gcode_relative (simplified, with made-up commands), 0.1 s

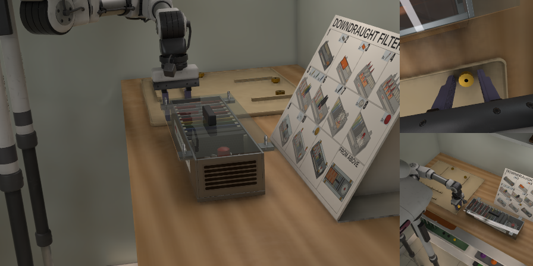R 532 -98 820, 0 0 -100, -100 0 0, 41. Base. Camera 393 -1544 1232, 12 94 -30, 99 -15 -6

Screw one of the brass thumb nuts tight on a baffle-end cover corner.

G91 G1 X0.0 Y0.0 Z0.0 A0.0 B0.0 C0.0 S0.7
